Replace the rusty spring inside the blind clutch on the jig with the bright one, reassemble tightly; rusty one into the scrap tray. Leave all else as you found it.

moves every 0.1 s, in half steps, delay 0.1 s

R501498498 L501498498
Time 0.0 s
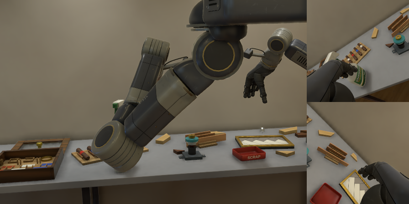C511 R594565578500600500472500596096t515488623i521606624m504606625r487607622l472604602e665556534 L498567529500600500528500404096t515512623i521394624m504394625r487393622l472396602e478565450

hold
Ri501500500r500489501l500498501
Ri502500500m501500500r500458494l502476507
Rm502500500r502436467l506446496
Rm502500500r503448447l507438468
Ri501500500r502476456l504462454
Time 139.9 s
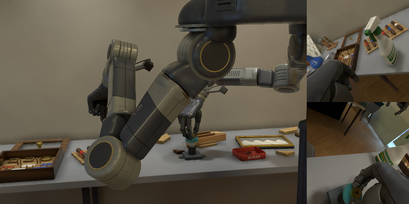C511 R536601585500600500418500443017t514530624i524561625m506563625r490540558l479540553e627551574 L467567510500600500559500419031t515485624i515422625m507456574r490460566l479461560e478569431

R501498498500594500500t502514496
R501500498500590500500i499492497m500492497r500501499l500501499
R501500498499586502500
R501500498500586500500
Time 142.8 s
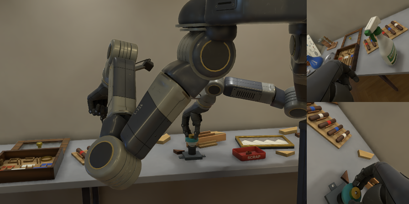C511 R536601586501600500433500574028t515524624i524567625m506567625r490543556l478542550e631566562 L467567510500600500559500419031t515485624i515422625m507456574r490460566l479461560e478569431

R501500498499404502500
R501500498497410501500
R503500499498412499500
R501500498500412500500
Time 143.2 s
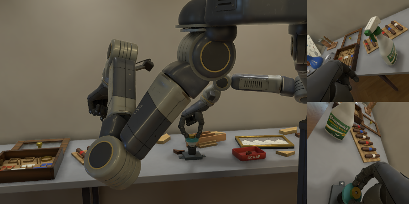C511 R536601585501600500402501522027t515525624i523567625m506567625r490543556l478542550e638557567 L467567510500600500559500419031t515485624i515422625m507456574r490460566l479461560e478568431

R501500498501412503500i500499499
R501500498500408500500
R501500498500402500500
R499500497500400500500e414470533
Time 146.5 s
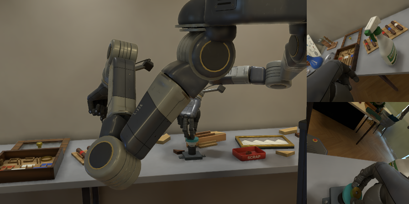C511 R536601585500600500434501425017t512530624i524561625m506564625r490541559l479539553e621547577 L467567510500600500559500419031t515485624i515422625m507456574r490460566l479461560e478568431

R501500498502600501500t506516496r500501498l500501499e583524473
R498500499501598503500
R498500499499592502500e549532466
R498500499499590502500t507515496i498494498r499501499l500501499e528540463
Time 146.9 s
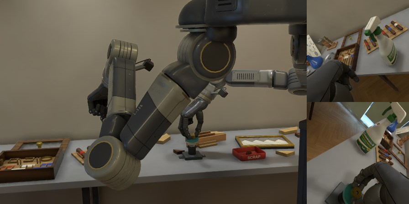C511 R536601585500600501401500488016t512531624i524561625m506564625r490542557l479540552e636553570 L467567510500600500559500419031t515485624i515422625m507456574r490460566l479461560e478568431

R498500499500590500500
R500500500500590500500
R500500500500594500500t511516495r500501499l500501499
R499500497500598500500
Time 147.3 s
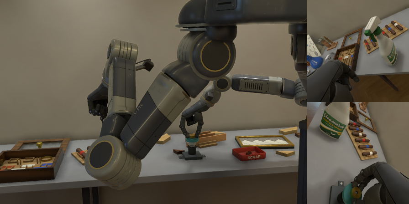C511 R536601585500600500411500545016t511531624i524561625m506563625r490542557l478541551e637559565 L467567510500600500559500419031t515485624i515422625m507456574r490460566l479461560e478568431

R500500500500602500500
R501500503500602500500e417534490
R503500504501602498500
R506500505501602498500t502513496m500489496
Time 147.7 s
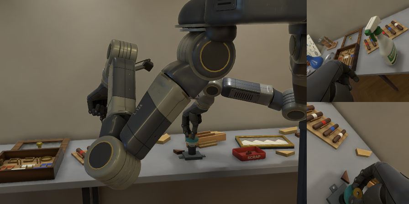C511 R535601585499600500465500594014t519532624i523559624m506564625r490543556l478542551e624569560 L467567510500600500559500419031t515485624i515422625m507456574r490460566l479461560e478568431

R507500503501602498500e400498502
R508500502499588497500t498511496i499498499m500489495
R511500501499550497500
R512500497499518497500t497510497m499487495
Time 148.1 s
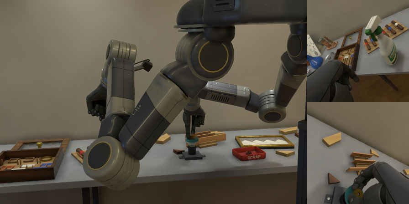C511 R534601586499600501530500595011t520534623i523557624m507564626r490543556l478542551e604570560 L466568510500600500559500419031t515485624i515422625m507456574r490460566l479461560e478568431

hold
Rt495511497i500498500m499488495
Rt497508498i500499500m499493497
Rt499502499m500498499
Rt500499500i500501500m500501500
Rt500498500i500502500m500503500
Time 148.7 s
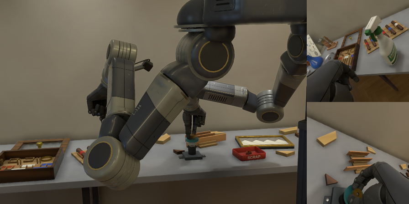C511 R535601586499600501534499594014t521532624i523558624m507564626r490543556l478542551e602570559 L467568510500600500559500419031t515485624i515422625m507456574r490460566l479461560e478569431

R508496497498496499500t499497500i500503500m500504500
R505476498498486499500t497495500i499506500m500505500r500500501l500500501
R505454498498476499500t495484500i500517500m500512500r500498504l500499504
R506436496500468500500t495477500i500526500m500519500r500499503l501497504
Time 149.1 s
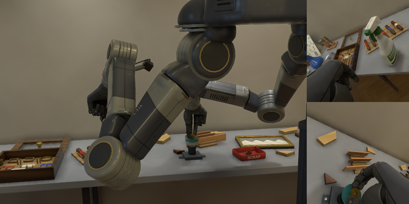C511 R536598586500600501530500595022t521529624i523563625m507568626r490543556l478542551e603570560 L467567510500600500559500419031t515485624i515422625m507456574r490460566l479461560e478569431

R511430492500464500500t496479501m500518500r500498506l501499504e520476527
R520434481500462500500i500512500r500500504
R529442471500462500500t499495500r500500504l500500502
R540452461500462500500r500500502l500500502
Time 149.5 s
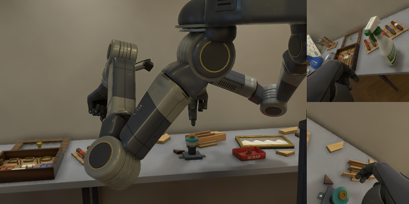C511 R538584583499600501505499600067t516506625i524588625m507588626r490541562l478540556e608566565 L467568510500600500559500419031t515485624i515422625m507456574r490460566l479461560e478569431

R545462455500464500500r500500502
R541470459498470499500t499500500r500500502l500500502e538498498
R531478470499478497500e528496502
R517490483r500499501
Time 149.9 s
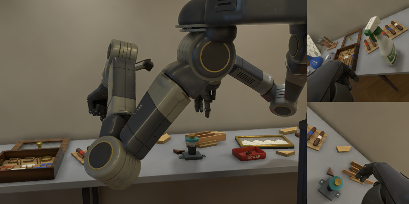C511 R547575574499600500476499597069t515504624i524589625m507589626r490541565l478540558e618566565 L467567510500600500559500419031t515485624i515422625m507456574r490460566l479461560e478568431

R505498494500496500500r500499501l501500501
hold
hold
hold
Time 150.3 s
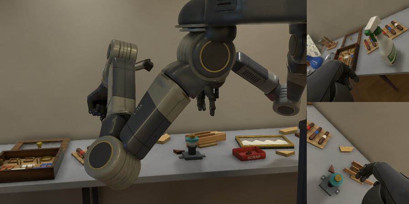C511 R548574573500600501473499596069t515505625i524589625m507589626r490540566l479540559e619566565 L467567510500600500559500419031t515485624i515422625m507456574r490460566l479461560e478568431

hold
hold
hold
hold
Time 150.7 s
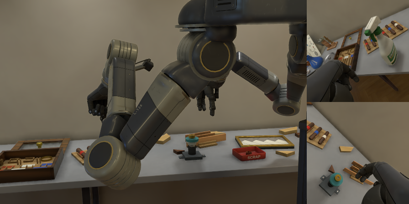C511 R548574573500600501473499596069t515505625i524589625m507589626r490540566l479540559e619566565 L467567510500600500559500419031t515485624i515422625m507456574r490460566l479461560e478568431

hold
hold
hold
hold
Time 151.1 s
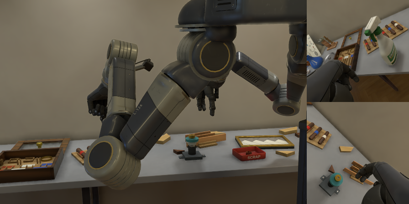C511 R548574573500600501473499596069t515505625i524589625m507589626r490540566l479540559e619566565 L467567510500600500559500419031t515485624i515422625m507456574r490460566l479461560e478568431

done
